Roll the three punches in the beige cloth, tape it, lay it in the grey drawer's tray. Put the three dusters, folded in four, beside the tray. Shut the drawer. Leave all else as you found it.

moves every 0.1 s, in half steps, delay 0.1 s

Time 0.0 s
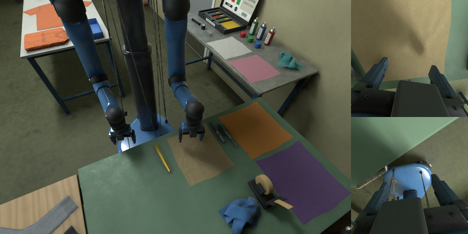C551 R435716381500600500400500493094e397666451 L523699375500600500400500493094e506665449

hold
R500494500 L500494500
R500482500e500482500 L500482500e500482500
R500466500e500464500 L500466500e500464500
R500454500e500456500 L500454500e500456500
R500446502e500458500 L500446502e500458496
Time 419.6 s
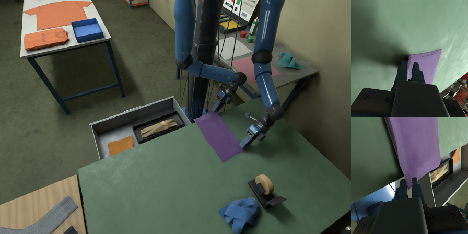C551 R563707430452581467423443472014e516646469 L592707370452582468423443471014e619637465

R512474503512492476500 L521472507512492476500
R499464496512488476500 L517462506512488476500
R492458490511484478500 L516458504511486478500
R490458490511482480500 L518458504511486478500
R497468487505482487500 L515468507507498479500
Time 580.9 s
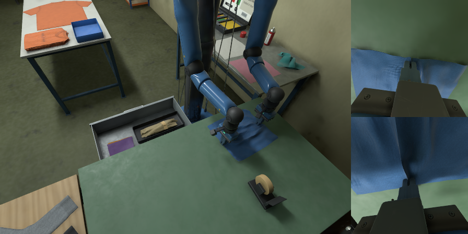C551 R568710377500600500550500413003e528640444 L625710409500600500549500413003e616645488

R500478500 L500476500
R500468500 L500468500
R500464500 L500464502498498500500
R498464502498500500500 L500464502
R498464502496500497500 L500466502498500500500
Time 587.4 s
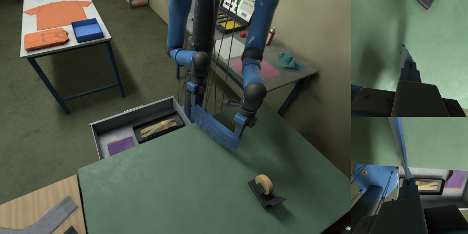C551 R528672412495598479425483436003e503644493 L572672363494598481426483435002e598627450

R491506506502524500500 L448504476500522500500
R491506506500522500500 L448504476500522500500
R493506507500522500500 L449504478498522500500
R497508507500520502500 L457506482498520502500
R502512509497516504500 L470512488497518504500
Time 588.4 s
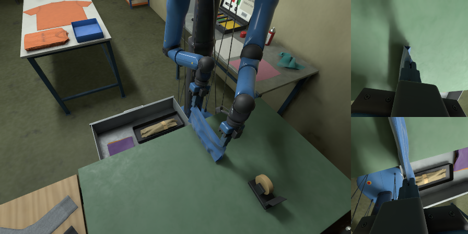C551 R530681417483596480411477462003e497643493 L558680357483597481411477461002e594620443

R535534519493502513500 L535536517493502515500
R535534517493502513500 L533534517493502515500
R535536517495502513500 L535536517493502513500
R535536517495502513500 L537536517493502513500
R535534517493500513500 L535536517493502515500
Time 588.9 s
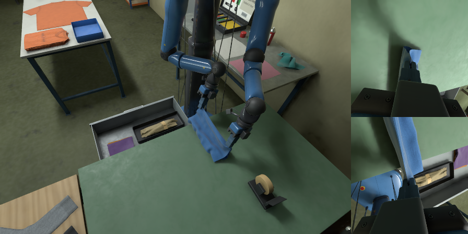C551 R540691422471592474414463466003e494644485 L568690361470592476414463464002e603630453

R535534517493500513500 L535536517493500515500
R535536517495502513500 L535534517493500513500
R535536517495502513500 L535534517491502513500
R535534517493502513500 L535536517491502515500
R535534517493502513500 L535536517493502515500
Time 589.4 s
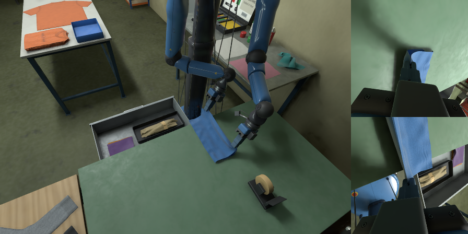C551 R550701426458586469419450469003e502646477 L578700366458586470419450469002e610636462

R535532517495502513500 L535532517493502513500
R528524513496502511500 L530524514494500511500
R520516510497502507500 L520518510496500509500
R511506506 L511508504
R504500503500500500500
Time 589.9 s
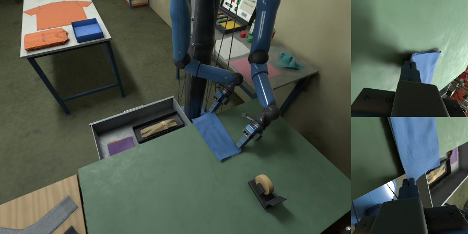C551 R558708430448578466425439474003e513646472 L587708370448578466426439472002e615638466

hold
L498498500
hold
hold
R500500500500500500511 L500500500500500500512
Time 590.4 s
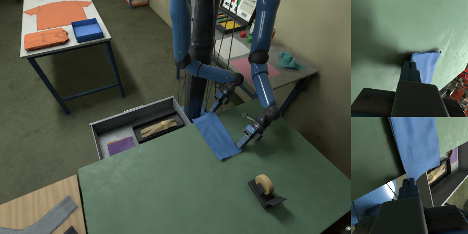C551 R559708430448578466425439474003e514646472 L587708370447578466426438473002e615638466

hold
hold
hold
hold
hold
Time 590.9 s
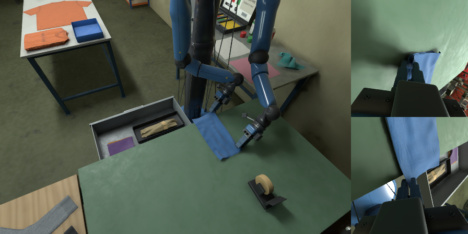C551 R559708430448578466425439474014e514646472 L586708370447578466426438473014e615638466

hold
hold
R502500500 L504502503500500498500
R507496503503500494500 L509500506503500493500
R513490507507498487500 L515496509507500487500
R517484507510496481500 L519486510510498481500
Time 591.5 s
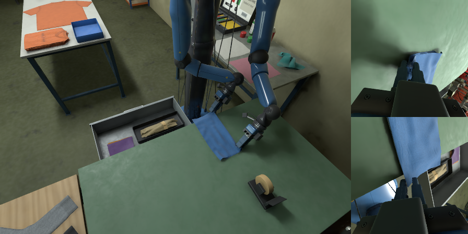C551 R560708430451580467423442473014e514646472 L588708370450580467424441472014e615638466

R517476507510492478500 L520476510513494476500
R506468499513488476500 L519466508513490474500
R493460493512486478500 L517458505513486476500
R490458488510484480500 L517458505510486478500
R494462487507482483500 L517462505508492477500
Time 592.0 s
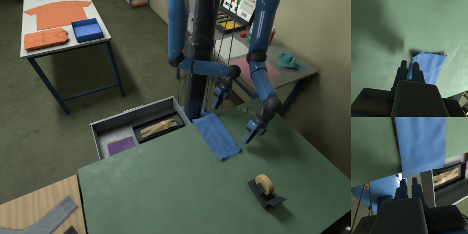C551 R562699430472592472417462459014e505646475 L593699372471592474417462459014e613639468

R499476484501482492500 L512476512502506480500
R504488480496482501508 L509490516497520483507
R506494481495480505500 L508496520495524483500
R506494481493480503516 L506494520495524483515
R504492480493480503500 L506496520495524483500
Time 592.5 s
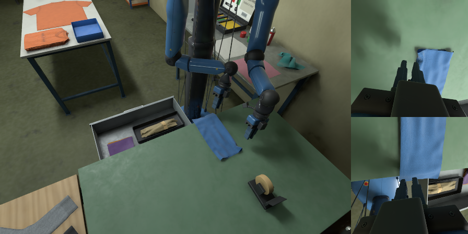C551 R562694425481593468424465445014e501646477 L596694376486596475407478470015e611640470

R504492480493480505523 L507494518493524482516
R506492481493480503500 L506494520493524482500
R506494481493480503508 L507494518495526483508
R506494481493480503500 L509494518495524483500
R506492481493480505500 L509492518495524483500
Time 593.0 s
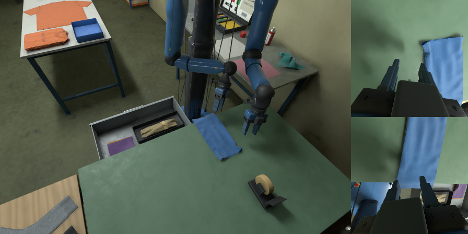C551 R563693420485590459437459434045e500645478 L598693381495596472400493494045e611642476

R504492480493480505500 L506494520495524483500
R504494480493480503500 L507494518493524482500
R506492481493480503500 L507494518493524482500
R506492481493480503500 L507492518495524483500
R506494481495480503500 L507492518496524481500
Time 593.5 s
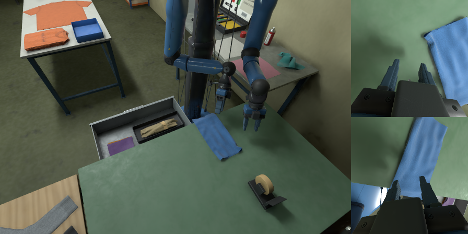C551 R565691414490587451452453426045e499645478 L601691386504594466402510516045e611644484

R506494481495480503500 L507492518493524482500
R506492481493480503500 L507494518493524482500
R505492483493480505500 L507494518495524483500
R505492483493480505500 L507494518495524483500
R506492481493480503500 L507492518493524482500
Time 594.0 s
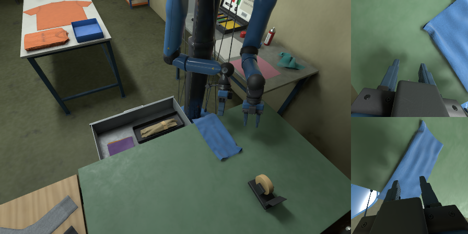C551 R566689409497584446469448421045e498645479 L602689391511591460411527537045e612645492

R506492481493482503500 L505492517493524482500
R508492481493482503500 L505492517495524483500
R508492481493480503500 L507492518495524483500
R506494481493480503500 L507494518495524483500
R505494483493480503500 L505492517493524482500
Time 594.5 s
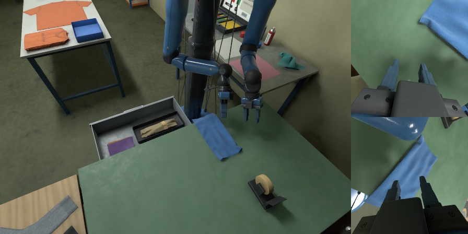C551 R568687404505580441486442420045e497645481 L604687396515586452428543554045e613646501

R505492483493480503500 L505492517493524482500
R505492483493480505500 L505492517493522482500
R505492483493480505500 L505492517495522483500
R507494483493480503500 L505492517495524483500
R508494481493480503500 L505492517493524482500
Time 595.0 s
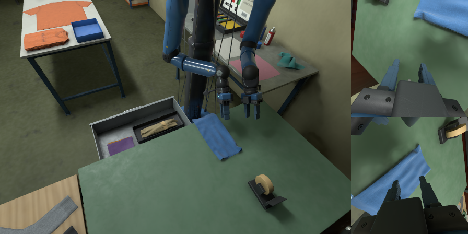C551 R569685399514577438503437422045e497645483 L606685401517580443450557565045e616646510

R506492481495480503500 L505494517493524482500
R505492483495482503500 L505492515495524485500
R505494487495484503500 L504494513496518487500
R504496491496488501500 L502496511498512489500
hold
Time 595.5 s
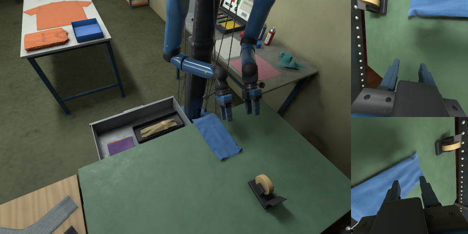C551 R571683394523575438518434427045e498645484 L607683405516575436473566570045e618645519

L500500500498502500500
L500500500
hold
B499500501
B491499504
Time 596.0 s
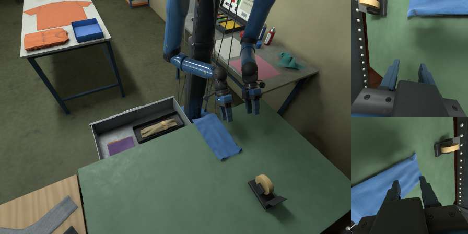C551 R571683394524574437519433428045e498645484 L607683405516574435475567570045e618645520

B478496509
B463494514
B452492519
B444490522
B442489523
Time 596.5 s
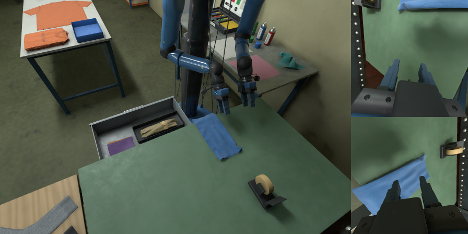C551 R569684410526575439522434429045e493645495 L604683423519574436471567569045e611645536

B444490523
B451492521
B461493517
B473495511
B487498506
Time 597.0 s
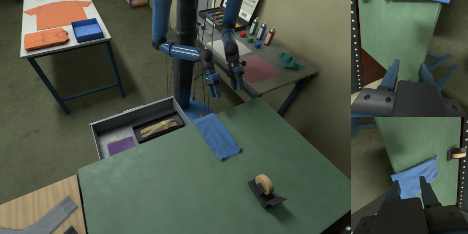C551 R563683437531574441527433431045e480645515 L597683452524574437466567566045e595645566

B497497501
B499489500
B495478500
B491469500
B489462499
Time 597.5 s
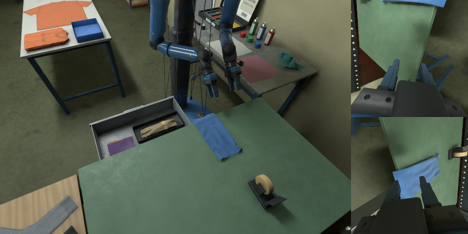C551 R558684436531575441528434431045e474645516 L592684452524574438465566566045e588645568

B488457499
B487456500
B488458500
B490463500
B493470500
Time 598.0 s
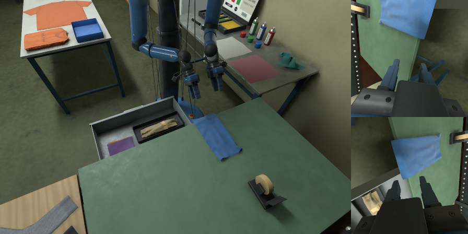C551 R532683433532574441528433431045e450645513 L566683448524574437466567566045e565645565

B495478500
B497487500
hold
hold
hold
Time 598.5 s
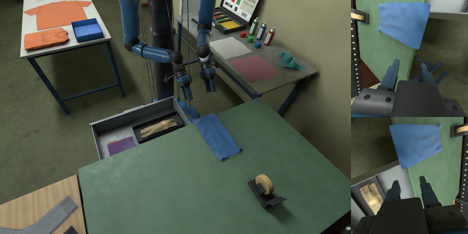C551 R523683431532574441528433431045e440645511 L557683447524574437466567566045e555645562

hold
hold
hold
hold
hold
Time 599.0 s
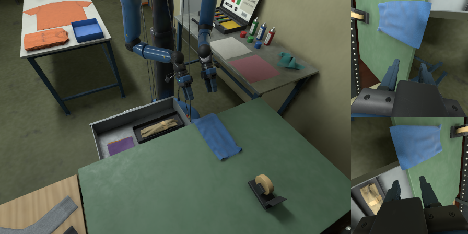C551 R524683431531574441528433431045e440645511 L558683447524574437466567566045e555645562

hold
hold
R503508497494500498500 L501508496496500499500
R504518493491500495503 L499518491491500495503
R508530490485502493500 L496530486484498492500
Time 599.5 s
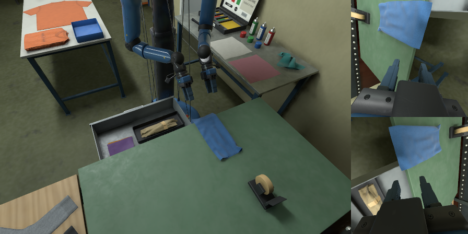C551 R525685431532572439527431433045e440645511 L559684446525573436466568565045e555645563

R510536489480502491505 L496536482480498491504
R512540489478500491500 L498540480478498491500
R513540487478500489503 L498540480478498489500
R513540487478502489500 L498540480478498489500
R513538487478502491500 L498540480478500491504
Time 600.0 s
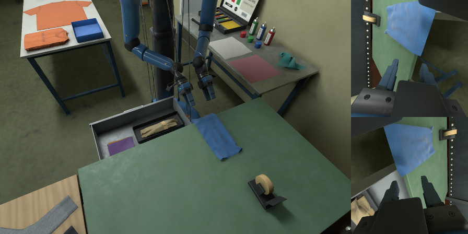C551 R528695427537557426520418446052e439644510 L558695441532556424472582550049e556645562

R513538487478500491500 L496542482480500491500
R512538489480500489500 L497538482480498491500
R509530492484502492500 L499530485484498492500
R506520494487500494503 L497520491487500494500
R505510497 L497510495
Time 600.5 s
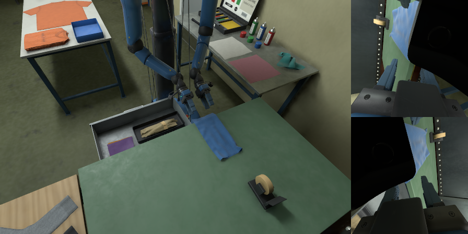C551 R531705424540539417512408462052e444645507 L557705436537539416479592534053e555646555

hold
hold
hold
hold
hold
R499504497 L503504499
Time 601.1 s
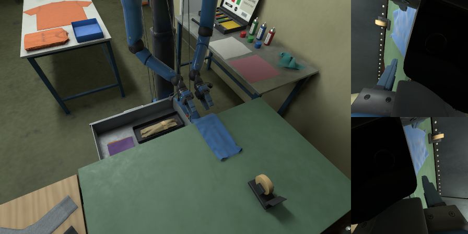C551 R531706424541538417511408464055e445646506 L557706436537538415480593532053e555646553

R500508494 L503508497
R499514489 L506514494
R499518489 L507518492
R500518487 L508518490
R501518485 L508518490
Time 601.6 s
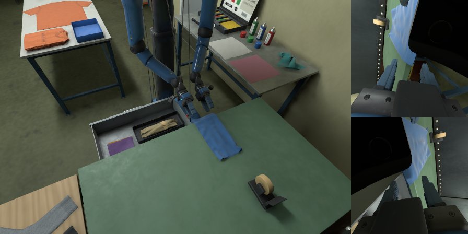C551 R531709422541538417511407464055e447646505 L558709434537538415480593532053e554646551

R503512484 L508512488
R508504482 L510506482
R511502480 L511502478
R509502480 L509502480
R509500478 L509500480
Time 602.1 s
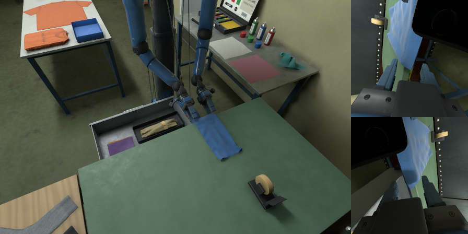C551 R533711417541538417511408464055e452646503 L561711430537538415480593532053e553646546

R509502480500500500497 L509500480
R510500482 L508500482
R507496485 L507496485500500500487
R502490494500500500485 L504490495
R501484503500500500480 L499484502500500500479
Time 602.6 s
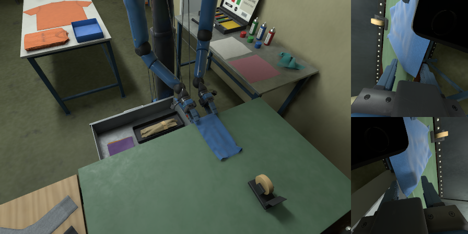C551 R535711412541538417511407464045e456646500 L563711425537538415480593532053e552646542

R500486506 L496488505
R499490504 L497490503
hold
R500498500
L500500500
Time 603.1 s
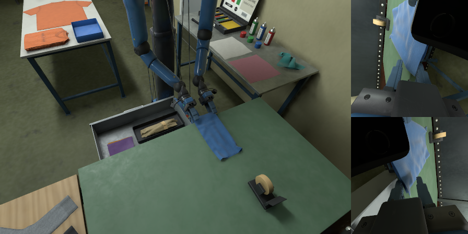C551 R535709413541538417512408464032e454646501 L562709426537538415480592532032e552646544

hold
hold
hold
R500498500500500500497 L500498500500500500497
R500498500500500500491 L498498499500500500491
R500496500 L498496499
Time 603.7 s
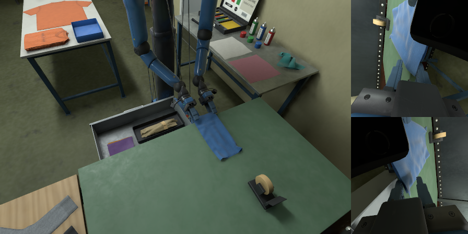C551 R535708413541538417511408464032e454646501 L562708426537538415480592532032e552646544

R500496500500500500492 L498494499500500500485
R500496500
R500496500500500500495 L501496498500500500494
R501496498 L501496496
R503496497500500500497 L501496496
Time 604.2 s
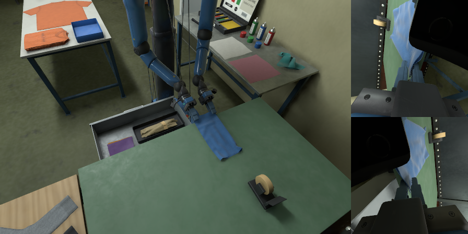C551 R535708413541538417512408464012e454646501 L562708425537538415480592532012e552646544

R504496495 L501498496
hold
hold
R500500500500500500495 L500498500500500500488
hold
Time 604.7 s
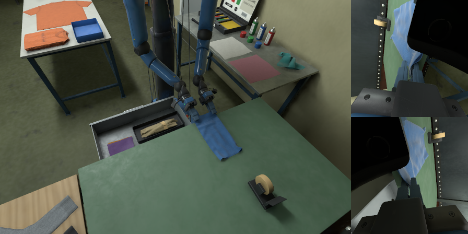C551 R535707412541538417512408464008e454646501 L562707425537538415480592532012e552646543

L500500500
hold
hold
R500500500500500500490
hold
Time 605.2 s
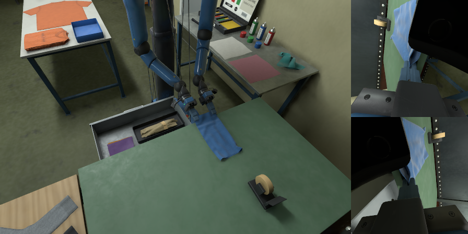C551 R535707412541538417512408464003e454646501 L562707425537538415480592532003e552646543

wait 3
R501488498505500504500 L503488499506500502500
R501476496511500506500 L503476497511500506500
R501466496515500507500 L504468495516500508500
R502462494518500508500 L504462495518500508500
R503456492520500509500 L503456492518502508500
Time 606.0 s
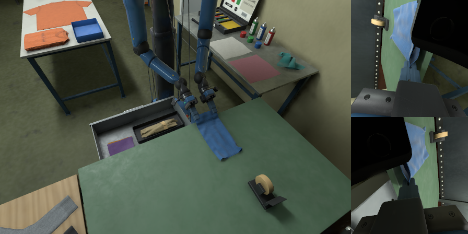C551 R536703411539545420515411457003e453646502 L563703424536545418477589539003e552646545

R505450491518498508500 L503450491518502508500
R508446488516498508500 L504444487516502508500
R508444488515498507500 L504444487515502507500
R508442488513498506500 L506444487513500506500
R506442487513500506500 L507442485513500506500
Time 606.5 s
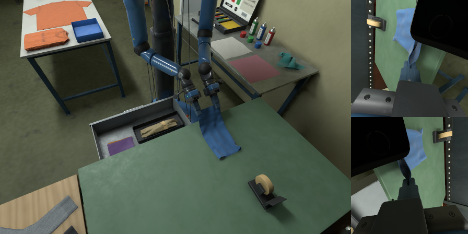C551 R537689409537560429521420444003e454646501 L564689421530560426471580553003e552646544

R504442487512500508500 L507442485513500506500
R507442485513500506500 L506442487515500507500
R506442487513500506500 L506442487513500506500
R506442489513500506500 L506442489511502506500
R504440493511500506500 L504440493511502504500
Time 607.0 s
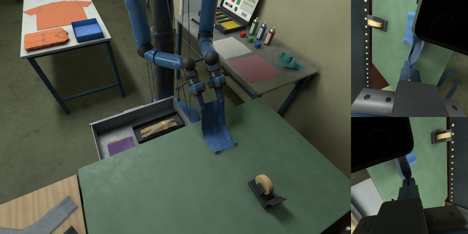C551 R539673405533570437526429435003e461646495 L566673417526570434467571562003e552646535

R502438494509500505500 L503438497511500504500
R501438496509498503500 L501438496509500503500
R501440496509498503500 L501438496507500504500
R500440500507500504500 L500440500507500504500
R498440506505500504500 L498440506508500503500
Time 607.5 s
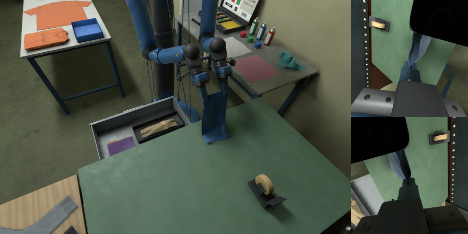C551 R539656403531577444529436429003e469644487 L566656416523577440465564568003e553644524

R496440511506500502500 L494440511506500502500
R492440516 L492440516
R489440520504500501500 L491442520504500501500
R489440522503500503500 L489442520
R492448518 L490448518504500501500
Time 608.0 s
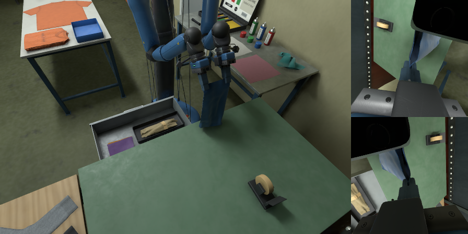C551 R538640407529580447531440426003e475642481 L565640419521580444464560571003e553641516

R496462513502500501500 L494460513
R497476508 L497476508
L499490504
hold
hold
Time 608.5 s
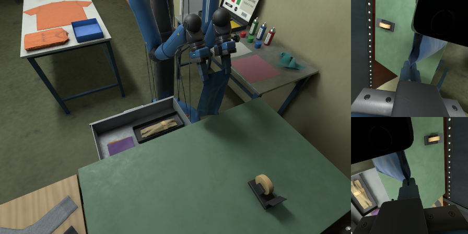C551 R537631410529581448531441425003e479640479 L563631422521581445463559572003e552640511

hold
B500499500
B499495500
B499489500
R496498499 B499483500
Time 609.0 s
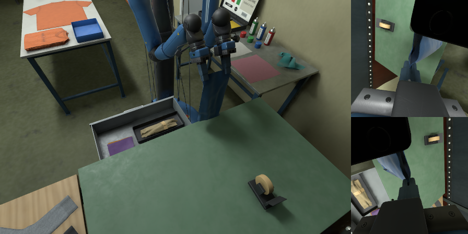C551 R536631410529581448531441425003e478640478 L563631422521581445463559572003e551640511

B498477500
B497471500
L494498498 B496466500
B496462500
B496457501
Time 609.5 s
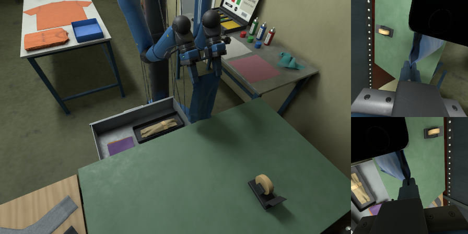C551 R523631405529581448531441425003e465640474 L550631418521581445463559572003e538640507

B496453501
B496450501
R496500499 B495448500
B495445500
B494443500
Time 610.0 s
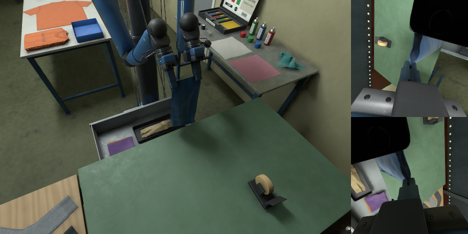C551 R499631397529581448531441426003e440640465 L526631409521581445463559572003e514640498

B494442501
B494442501
B495442500
B495443500
B495444500
